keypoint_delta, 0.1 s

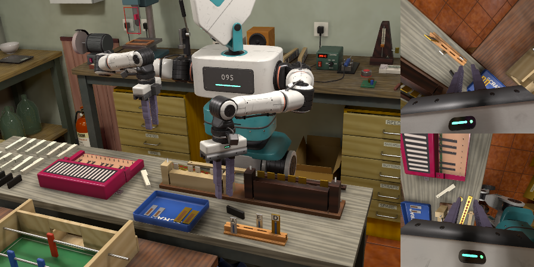R -238 723 1722, 0 100 0, 43 0 90, 37. L 12 763 1257, -5 99 -9, -90 -8 -42, 24. Base. Camera 906, -3 41 91, 100 8 0

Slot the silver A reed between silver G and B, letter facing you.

L512507483514502497498499521 B500500500
